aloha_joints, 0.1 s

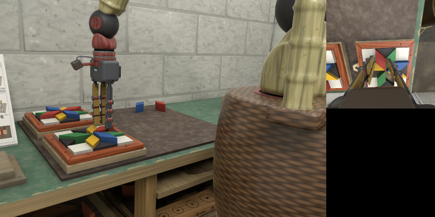R joints -22 17 38 97 0 27 123, 525 194 951, 0 1 -100, -98 18 0, 42. Torso joints 343. Base. Camera -138 673 1186, 65 -73 -23, -74 -67 5
[-0.385, 0.293, 0.666, 1.687, -0.001, 0.472, 2.140, 0.32, 0.343, 0.000, 0.000, 0.000]

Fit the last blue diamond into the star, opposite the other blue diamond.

[-0.356, 0.273, 0.653, 1.691, -0.001, 0.500, 2.106, 0.36, 0.343, 0.000, 0.000, 0.000]
